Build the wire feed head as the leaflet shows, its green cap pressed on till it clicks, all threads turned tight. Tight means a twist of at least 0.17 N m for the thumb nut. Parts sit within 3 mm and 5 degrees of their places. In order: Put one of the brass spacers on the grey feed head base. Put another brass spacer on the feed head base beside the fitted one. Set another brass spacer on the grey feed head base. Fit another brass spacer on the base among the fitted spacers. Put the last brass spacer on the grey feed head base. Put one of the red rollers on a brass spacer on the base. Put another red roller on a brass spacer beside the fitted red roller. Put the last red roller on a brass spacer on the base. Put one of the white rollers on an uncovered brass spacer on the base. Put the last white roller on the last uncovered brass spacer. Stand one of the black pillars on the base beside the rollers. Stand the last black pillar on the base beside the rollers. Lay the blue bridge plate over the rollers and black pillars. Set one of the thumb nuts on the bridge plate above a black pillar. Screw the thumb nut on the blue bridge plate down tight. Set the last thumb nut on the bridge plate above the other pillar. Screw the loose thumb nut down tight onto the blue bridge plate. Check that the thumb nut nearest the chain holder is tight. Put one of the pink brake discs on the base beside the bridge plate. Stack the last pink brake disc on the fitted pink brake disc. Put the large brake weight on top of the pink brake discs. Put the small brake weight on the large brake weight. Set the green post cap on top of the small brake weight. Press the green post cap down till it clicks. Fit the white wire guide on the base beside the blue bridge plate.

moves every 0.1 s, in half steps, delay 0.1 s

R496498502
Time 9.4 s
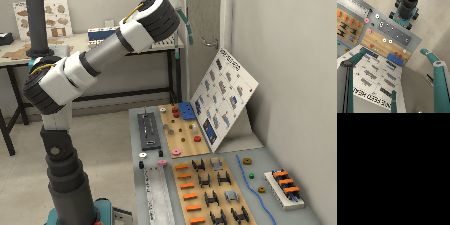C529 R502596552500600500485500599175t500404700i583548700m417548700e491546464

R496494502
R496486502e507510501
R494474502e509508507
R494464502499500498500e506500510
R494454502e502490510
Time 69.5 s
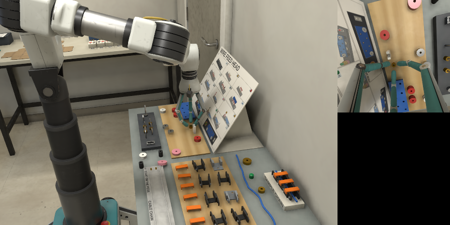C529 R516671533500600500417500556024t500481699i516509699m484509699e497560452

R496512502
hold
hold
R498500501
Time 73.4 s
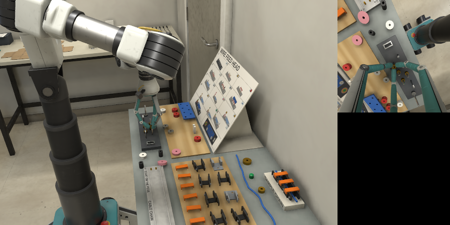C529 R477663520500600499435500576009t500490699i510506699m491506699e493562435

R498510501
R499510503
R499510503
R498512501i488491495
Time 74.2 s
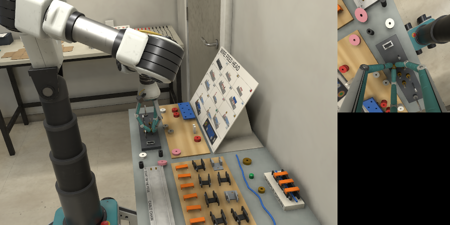C529 R477667520500600499435500576008t500490699i510505699m491505699e492564435

R498512501
R498512501
R498512501i487493495m511493496
R498510501
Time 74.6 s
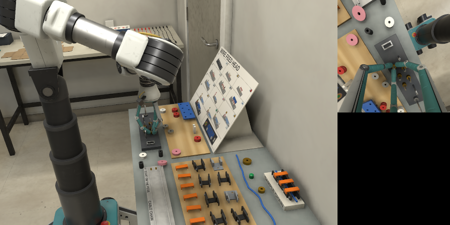C529 R477669520500600499435500576008t500490699i511505699m491505698e492566436

R498506501
hold
hold
R498500501500502500500t500505499i493497498m506497498
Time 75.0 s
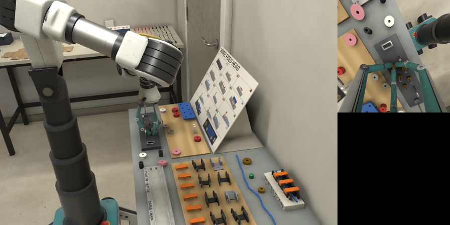C529 R477671520500600500435500576008t500490699i510505699m491505699e491567436

Rt500499500i500500501m500500501
R498500501500502500500i501500500m499500500
R496500502t500498500i501501500m498500500
R498498501t500498500i502501500m498501500
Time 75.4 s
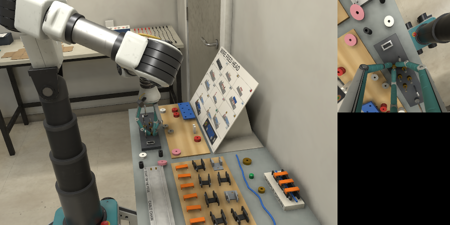C529 R477671520500600500436500576012t500488699i512506699m490506699e491567436

R498492501t500497500i503502500m497501500
R503472501t500491500i509505500m491505500
R513452499500498500500t500488500i509506500m490506500
R542442491
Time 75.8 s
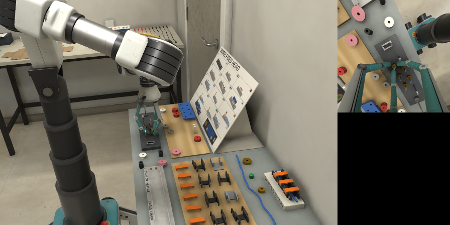C529 R478667520500600500435500576030t500479699i519510699m482510699e492565435

R574444485e510440472
R599462479e508442471
R615480474
R620492472
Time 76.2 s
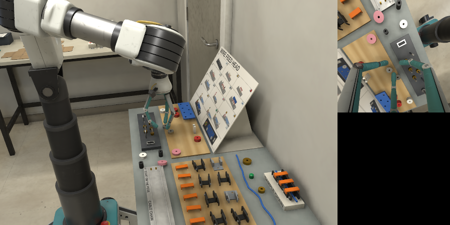C529 R493660516499600500435500576038t500475699i522513699m478513699e493555431

R622498471
R619510475
R609524477
R577540483
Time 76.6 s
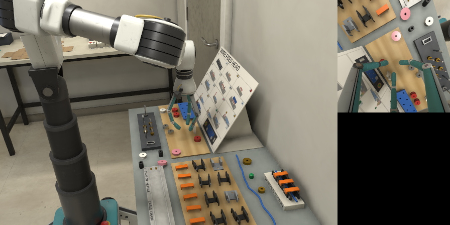C529 R515662511499600500435500576038t500475699i522513699m478513699e493553430

R546544490501500497500
R518532497
hold
hold
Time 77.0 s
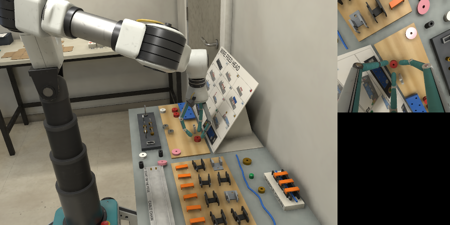C529 R521668510499600500435499576038t500475699i522513699m478513699e493556431

hold
hold
R496504502
R496512502
R496518502
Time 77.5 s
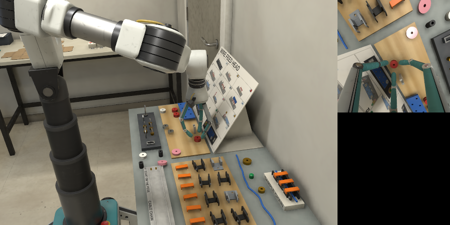C529 R521668510500600500435500576038t500475699i522513699m478513699e493556431

R498520501e500508506
R498518501e500506506
R496514502
hold
